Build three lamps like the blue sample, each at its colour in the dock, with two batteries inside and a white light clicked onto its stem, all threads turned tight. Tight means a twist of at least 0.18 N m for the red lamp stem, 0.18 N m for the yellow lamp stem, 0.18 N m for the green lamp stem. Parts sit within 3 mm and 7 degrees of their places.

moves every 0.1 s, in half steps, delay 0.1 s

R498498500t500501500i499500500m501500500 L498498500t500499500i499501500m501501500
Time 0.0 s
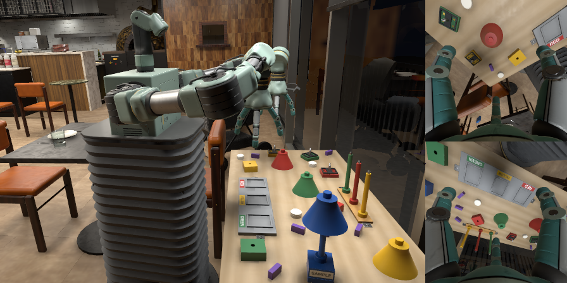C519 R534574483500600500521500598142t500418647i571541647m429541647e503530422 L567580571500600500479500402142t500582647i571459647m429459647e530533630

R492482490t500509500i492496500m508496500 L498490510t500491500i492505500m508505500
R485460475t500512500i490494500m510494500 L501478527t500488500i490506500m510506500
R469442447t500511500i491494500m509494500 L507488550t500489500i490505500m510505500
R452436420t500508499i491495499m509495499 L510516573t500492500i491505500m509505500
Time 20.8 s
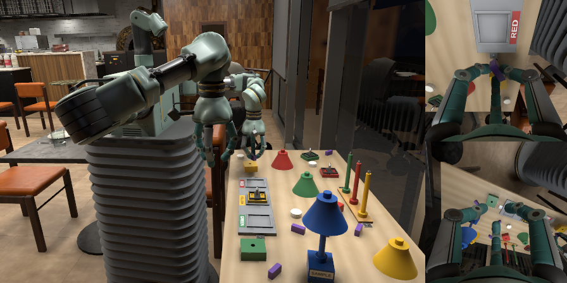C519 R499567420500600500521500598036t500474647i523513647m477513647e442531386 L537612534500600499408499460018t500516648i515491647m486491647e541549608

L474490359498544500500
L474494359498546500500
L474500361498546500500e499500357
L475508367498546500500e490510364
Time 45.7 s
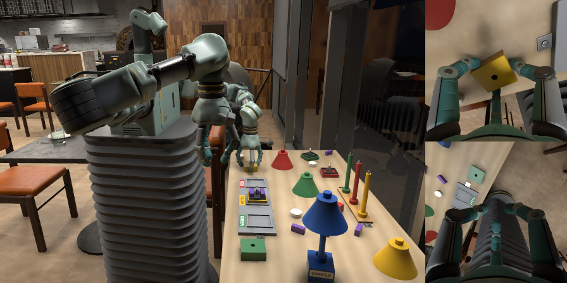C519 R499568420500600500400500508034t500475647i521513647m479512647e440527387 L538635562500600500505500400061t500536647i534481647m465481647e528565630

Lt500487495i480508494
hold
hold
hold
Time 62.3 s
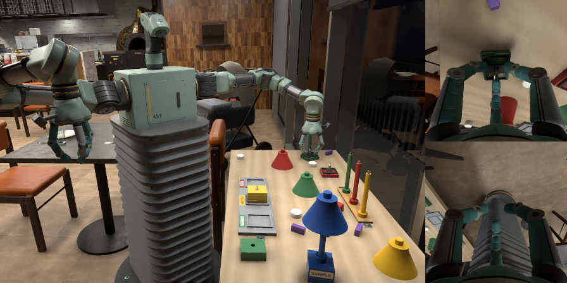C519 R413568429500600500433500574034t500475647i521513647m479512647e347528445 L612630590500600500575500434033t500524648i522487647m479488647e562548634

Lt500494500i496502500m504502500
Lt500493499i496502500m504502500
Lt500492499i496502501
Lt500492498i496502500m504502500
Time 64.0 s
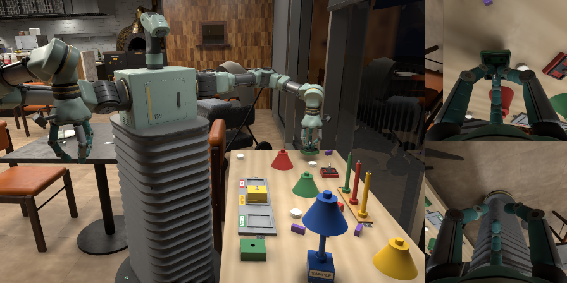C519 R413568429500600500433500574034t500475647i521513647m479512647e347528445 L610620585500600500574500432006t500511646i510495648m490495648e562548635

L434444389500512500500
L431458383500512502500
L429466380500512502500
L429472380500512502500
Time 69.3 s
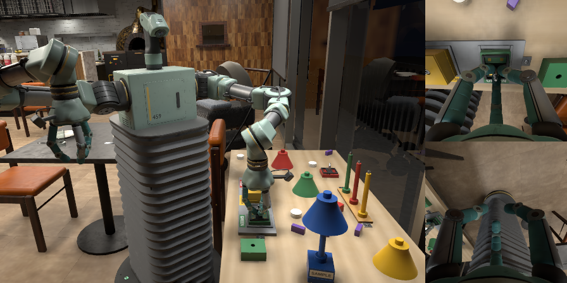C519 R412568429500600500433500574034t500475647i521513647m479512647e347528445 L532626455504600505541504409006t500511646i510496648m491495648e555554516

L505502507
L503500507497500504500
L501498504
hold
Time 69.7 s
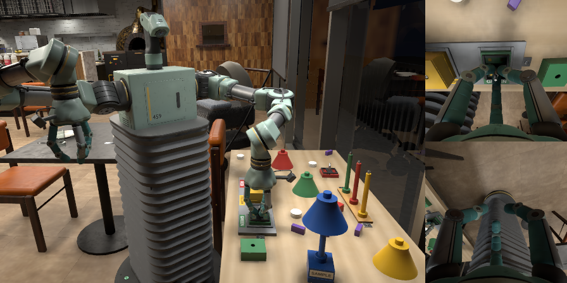C519 R412568429500600500433500574034t500475647i521513647m479512647e347528445 L533627455500600502541502409006t500511646i510496648m490496648e558556519

hold
Lt500499500i493502497m502500499
L501494504i498501499m501500500
L501470504t500501500i501500500m500499500
L504442509t500502500i502499500m499499500
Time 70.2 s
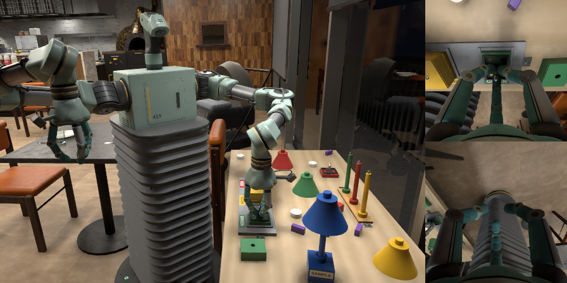C519 R412568429500600500433500574034t500475647i521513647m479512647e347528445 L533627456500600502541502409008t500512647i510496648m489495649e559556520

L525420527500502500500t500504499i503498499m498499499
L551418555t500505500i505497500m496498499
L574432580500504500500t500512500i511493499m489493499
L588450594t500511500i511493499m489493499
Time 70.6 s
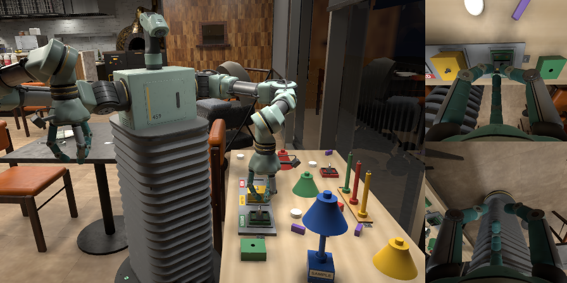C519 R412568429500600500433500574034t500475647i521513647m479512647e347528445 L538615460500600502540502408015t500516646i514494648m487494648e562549523

L594464602500504500500t500508500i508494499
L598472604
L598478604500504500500i501499500m499499500
L598482604
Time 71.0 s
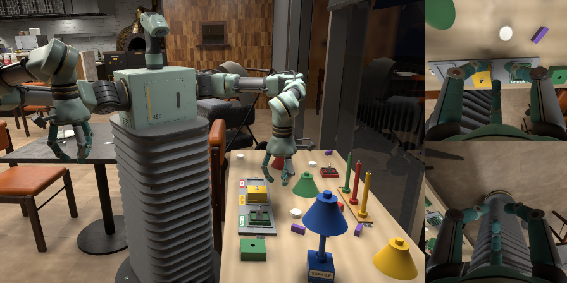C519 R413568429500600500433500574034t500475647i521513647m479512647e347528445 L554609476500600501538501408037t500526646i523487647m477487647e573543541

L598486604
L600488605500502500500
L600490607
L600492605498504500500
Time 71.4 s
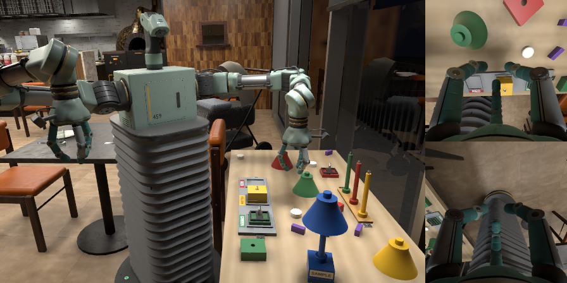C519 R412568429500600500433500574034t500475647i521513647m479512647e346528445 L571607493500600501537501407037t500526646i523487647m477487647e579541560

L598496606
L598498604
L598500604500502500500
L598502604
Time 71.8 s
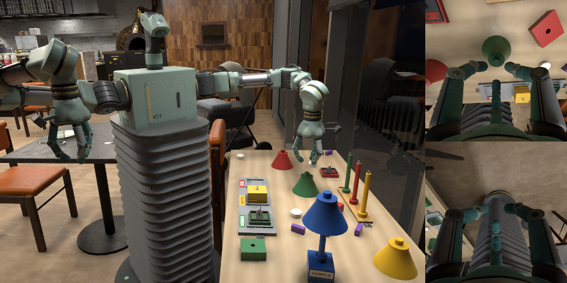C519 R413568429500600500433500574034t500475647i521513647m479512647e347528445 L587607510500600500535500406037t500526646i523487647m477487647e581541578

L598508604500504500500
L598510604
L596516602500504498500
L593522597
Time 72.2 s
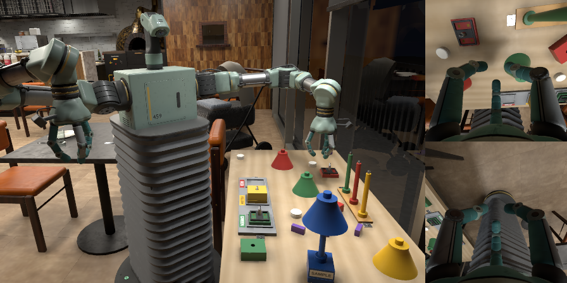C519 R413568429500600500433500574034t500475647i521513647m479512647e347528445 L604608527499600500533500406037t500526646i523487647m477487647e580542592

L579530585500502498500
L564536569
L542540547
L523542527
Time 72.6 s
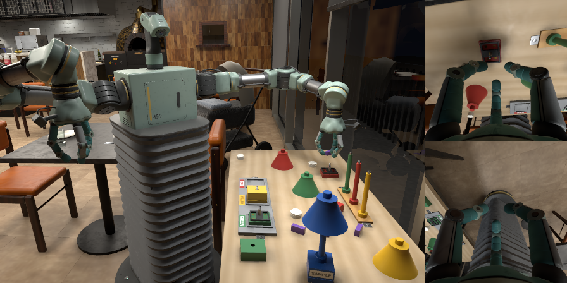C519 R413568429500600500433500574034t500475647i521513647m479512647e347528445 L617614540500600500532500405037t500526646i523487647m477487647e579544599

L508530512
L501516504
hold
hold
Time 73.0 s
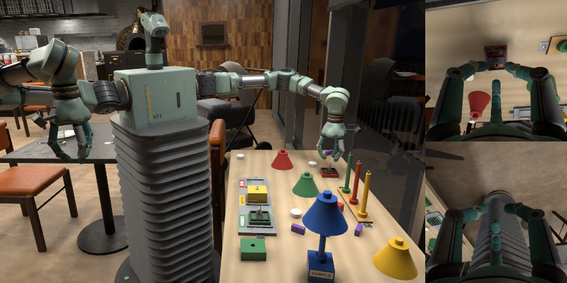C519 R413568429500600500433500574034t500475647i521513647m479512647e347528445 L619619543500600500532500405037t500526646i523487647m477487647e579546599

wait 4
L496498499
hold
hold
hold
L496512501498502500500
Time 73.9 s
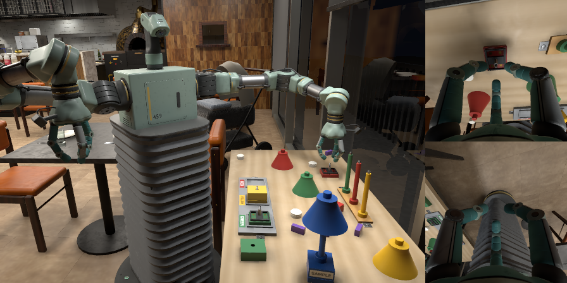C519 R413568429500600500433500574034t500475647i521513647m479512647e347528445 L619619542500600500532500405037t500526646i523487647m477487647e579546599

L495528503
L495546503
L498550502
L498544502
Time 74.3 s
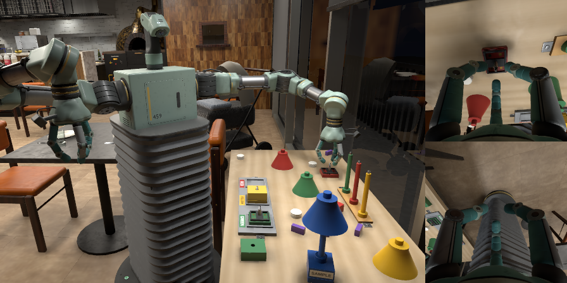C519 R413568429500600500433500574034t500475647i521513647m479512647e347528445 L619624543500600500532500405037t500526646i523487647m477487647e579548599

L498530502
L498516502
hold
hold
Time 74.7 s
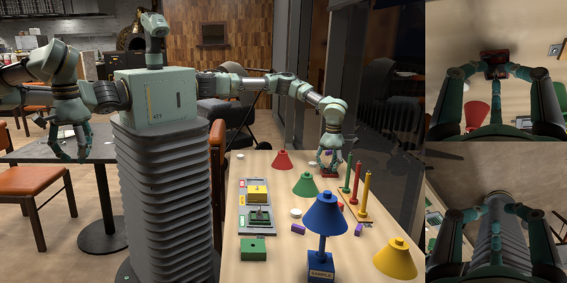C519 R413568429500600500433500574034t500475647i521513647m479512647e347528445 L619630543500600500532500405037t500526646i523487647m477487647e579550598

hold
Lt500496502i496502501m504502501
hold
Lt500496502
Lt500495501i496502501m504502501
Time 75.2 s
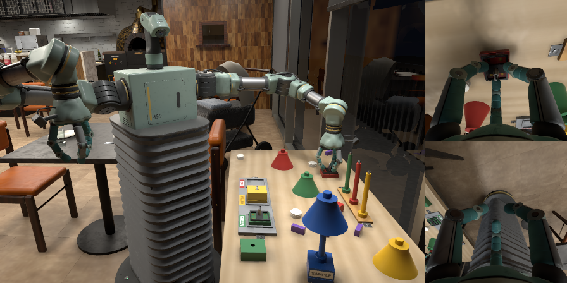C519 R413568429500600500433500574034t500475647i521513647m479512647e347528445 L619630543500600499532499405030t500523648i520489648m480489648e579550598

Lt500494500i496502501m504502501
Lt500492499
Lt500491498i496502500m504502500
Li495503499m505503499
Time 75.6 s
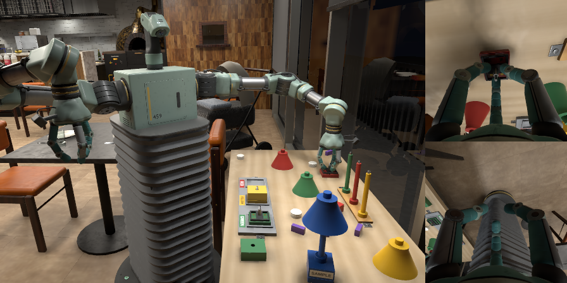C519 R413568429500600500433500574034t500475647i521513647m479512647e347528445 L619630543500600500532500405020t500515648i517491649m484491649e579550598

Lt500496499i495503499m505503499
Lt500497499i495503499m505503499
Lt500497499i495503499m505503499
Lt500496499i495503499m505503499
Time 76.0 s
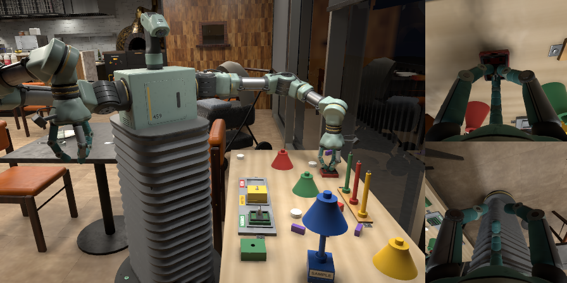C519 R413568429500600500433500574034t500475647i521513647m479512647e347528445 L619630543500600499532499405008t500510647i511494648m489494648e579550598

Lt500496498i494503498m506504498
Li493503497m507504497
L496482501i492504496m508505496
L490458498i491504496
L471434492m508504496
L438424484i491503496m509503496
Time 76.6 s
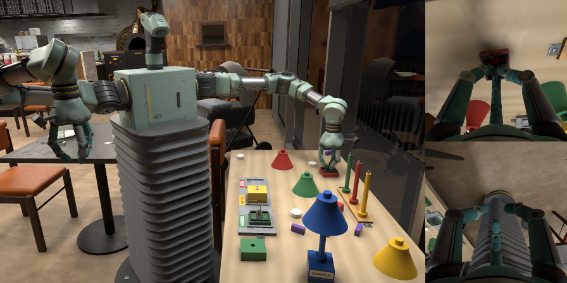C519 R413568429500600500433500574034t500475647i521513647m479512647e347528445 L618628543500600500532500405006t500510647i510495648m490495648e579550599

Re502498498 L407428476e493472525
L386440470500498500500
L376452466
L372462465
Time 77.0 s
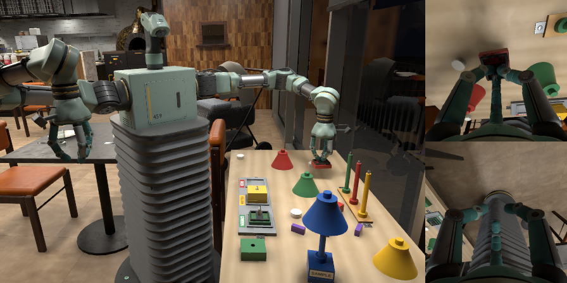C519 R413568429500600500433500574034t500475647i521513647m479512647e347528445 L606617539501600499532499405006t500510647i509494648m490495648e578545603

L370470465
L368476464498498502500
L366482464
L366486464
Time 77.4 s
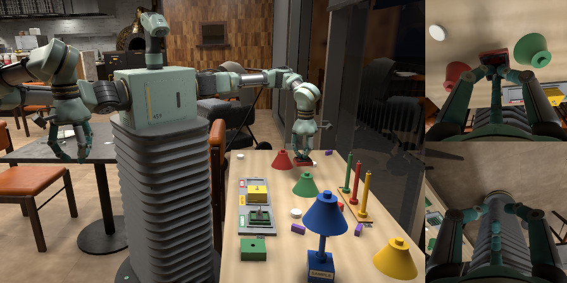C519 R413568429500600500433500574034t500475647i521513647m479512647e347528445 L585612533501600499533499405006t500510647i509494648m490495648e578544604

L366490466e512492447
L368496466
L370502465
L374510468500498500500
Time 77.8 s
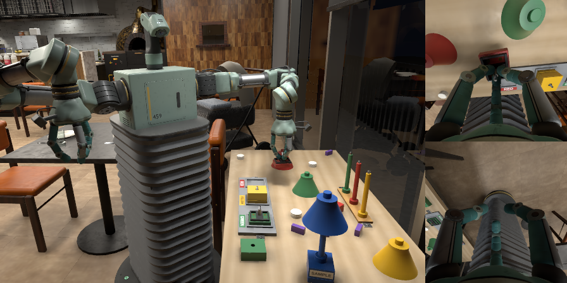C519 R413568429500600500433500574034t500475647i521513647m479512647e347528445 L563610527501600498533498406006t500510647i509494648m490495648e579544596

L386520470
L405528476
L430536482
L457542490
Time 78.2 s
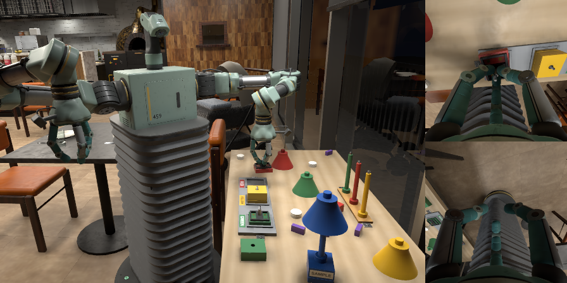C519 R413568429500600500433500574034t500475647i521513647m479512647e347528445 L544614522501600499534498406006t500510647i509494648m490495648e581546581

L478538496498500502500
hold
hold
hold
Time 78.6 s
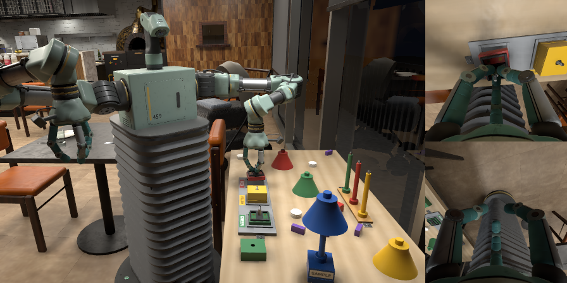C519 R413568429500600500433500574034t500475647i521513647m479512647e347528445 L538620520501600498534498406006t500510647i509494648m490495648e581550576

hold
L499508504493510495500
L501518506486520489500
L498522508486520489500
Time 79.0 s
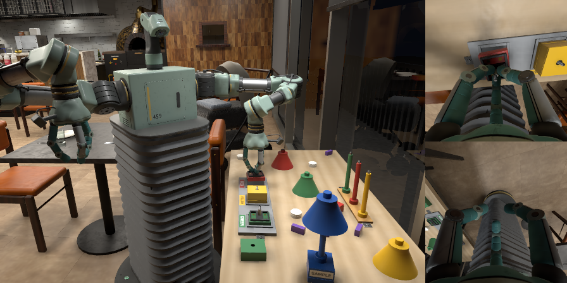C519 R412568429500600500433500574034t500475647i521513647m479512647e347528445 L538621520501600497533497406006t500510647i509494648m490495648e581551576

L498518508
L497510506
L495506507
L492500509
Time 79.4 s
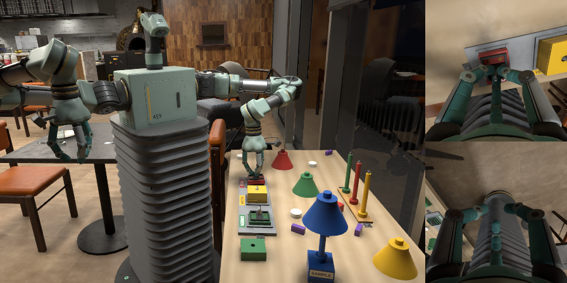C519 R412568429500600500433500574034t500475647i521513647m479512647e347528445 L538624521505599491524490404006t500510647i509494648m490495648e581553578

L494498511
L497500506506500503500
L502504500511500508500
L505506495514500513500
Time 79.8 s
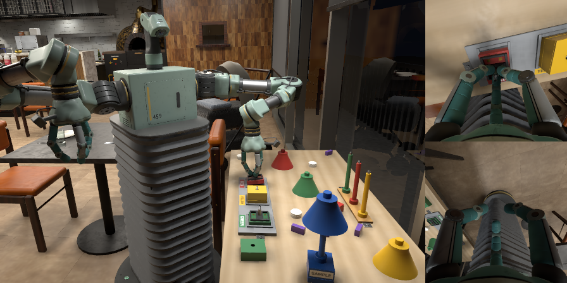C519 R413568429500600500433500574034t500475647i521513647m479512647e347528445 L537625522505599491524490404006t500510647i509494648m490495648e581553578

L505508495514500513500
L505506495
L503504496505500505500
L502500498504500503500
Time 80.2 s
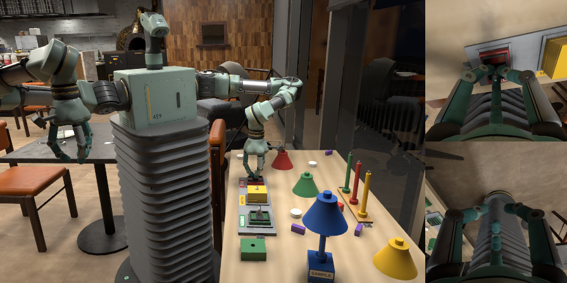C519 R413568429500600500433500574034t500475647i521513647m479512647e347528445 L538626521498600499525499403006t500511647i509495648m490495648e581553577

hold
hold
hold
L500500502t500499500i498501499m502501499
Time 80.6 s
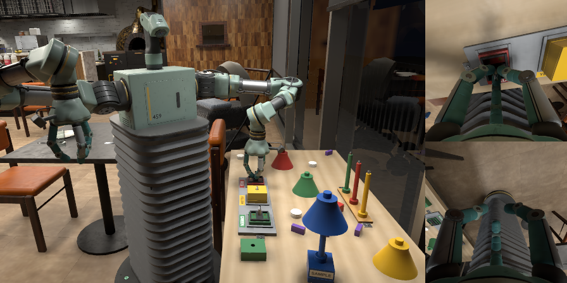C519 R412568429500600500433500574034t500475647i521513647m479512647e347528445 L539627520497600500525501403006t500511647i509495648m490495648e581553576

L500496502t500499500i499500500m501500500
L500472502t500501500i501500500m499500500
L505444507t500502500i502499500m499499500
L526424523498496500500t500503499i503498499m498498499
L552424547500492500500t500505499i505497499m495497499
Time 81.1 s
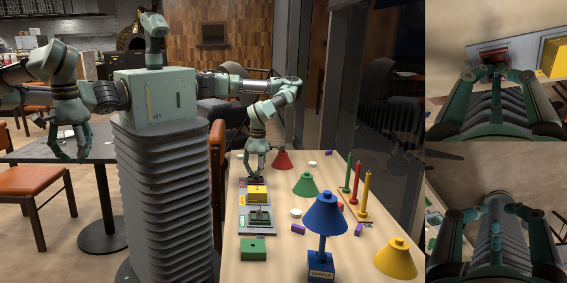C519 R413568429500600500433500574034t500475647i521513647m479512647e347528445 L539623521497600500525501403009t500512647i510494648m489494649e581552576

L577438568500490500500t500512500i511494499m489494499
L592454581500490500500t500512500i511494499m489493499
L601468587500490498500m492495499
L605478590500490498500i504497500
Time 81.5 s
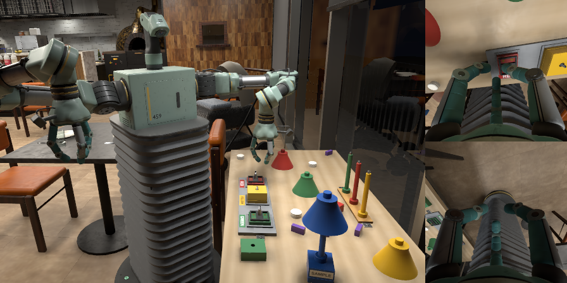C519 R412568429500600500433500574034t500475647i521513647m479512647e347528445 L549613529497600500529500404028t500523647i519489647m481489647e580546593

L605484590502490498500t500501500i501499500m499499500
L605488590502490498500
L605490590500490498500
L605492590500490498500
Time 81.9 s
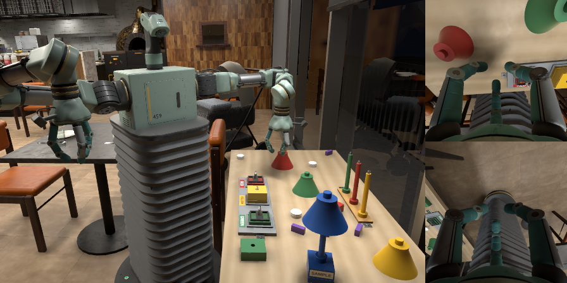C519 R413568429500600500433500574034t500475647i521513647m479512647e347528445 L567610544498600500535501406037t500526647i523487647m477487647e574545614

L605494590500490498500
L605496590500490498500
L607498590500490498500
L605500590500492498500
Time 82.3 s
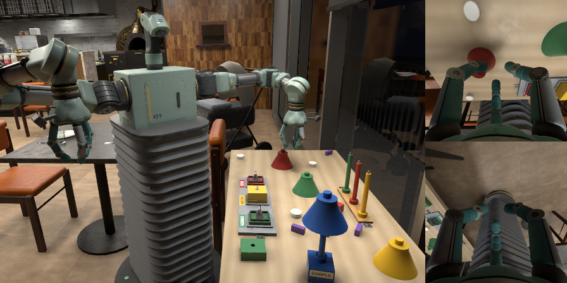C519 R413568429500600500433500574034t500475647i521513647m479512647e347528445 L585609558498600500540500408037t500526647i523487647m477487647e568547626

L605504590502492498500
L605504590500492498500
L605506590500490498500
L605508590500490498500
